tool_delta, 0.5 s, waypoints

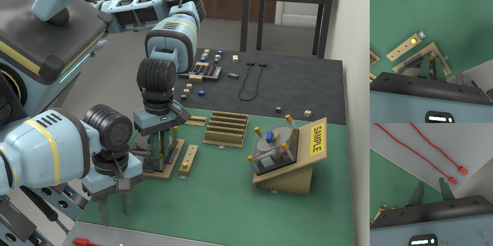R -142 692 798, 0 100 0, -81 0 -59, 39. L -62 699 1036, 1 100 0, -86 1 -51, 12. Base. Camera 765, 0 51 86, 100 0 0

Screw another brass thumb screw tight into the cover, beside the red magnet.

R500500500 L500501502499500634488 B500500500
